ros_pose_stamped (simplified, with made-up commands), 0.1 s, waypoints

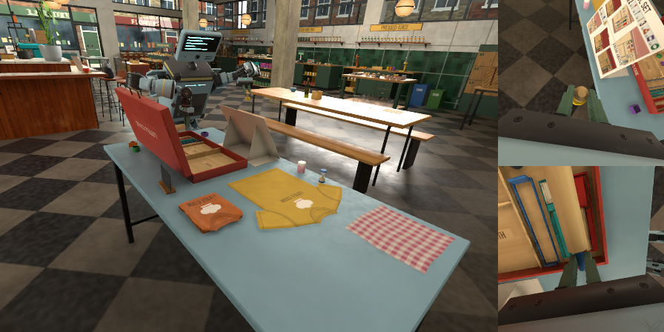R 464 -229 109, 0 -4 -100, -100 -4 0, 15. L 515 238 290, 64 -22 -74, -33 -94 0, 25. Base. Camera 2024 -978 588, -70 58 -41, 63 78 4
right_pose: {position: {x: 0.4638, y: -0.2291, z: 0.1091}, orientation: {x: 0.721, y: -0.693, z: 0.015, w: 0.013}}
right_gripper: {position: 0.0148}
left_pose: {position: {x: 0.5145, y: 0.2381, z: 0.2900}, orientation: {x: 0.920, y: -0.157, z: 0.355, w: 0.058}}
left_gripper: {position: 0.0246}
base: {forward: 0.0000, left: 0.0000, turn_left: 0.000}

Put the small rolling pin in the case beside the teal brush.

right_pose: {position: {x: 0.5206, y: -0.2168, z: 0.0981}, orientation: {x: 0.745, y: -0.667, z: 0.017, w: 0.010}}
right_gripper: {position: 0.0000}
left_pose: {position: {x: 0.5144, y: 0.2381, z: 0.2903}, orientation: {x: 0.920, y: -0.157, z: 0.356, w: 0.059}}
left_gripper: {position: 0.0110}
base: {forward: 0.0000, left: 0.0006, turn_left: 0.000}
